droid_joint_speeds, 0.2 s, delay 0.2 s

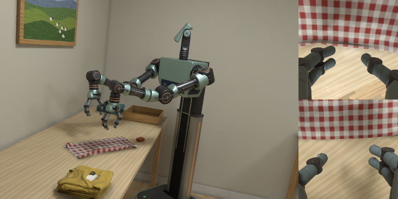R joints 54 -5 58 11 -110 8, 654 -136 176, 0 24 -97, 100 -1 0, 69, tips 0 -44 146, 12 42 147, -12 42 147. L joints 59 -16 43 -5 -101 13, 662 70 153, 0 -5 -100, -100 -1 0, 42, tips 0 30 146, 12 -29 147, -12 -29 146. Torso joints 734. Base. Camera 1546 1366 646, -65 -73 -19, -76 64 12

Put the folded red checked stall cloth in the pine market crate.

[0.02, 0.01, -0.01, 0.01, -0.01, 0.00, 0.45, 0.000, 0.000, 0.000, 0.000, 0.000, 0.000, 0.000, 0.000, 0.000, 0.02, 0.00, -0.03, 0.00, 0.01, 0.01, 0.67, 0.000, 0.000, 0.000, 0.000, 0.000, 0.000, 0.000, 0.000, 0.000, -0.097, 0.000, 0.000, 0.00]
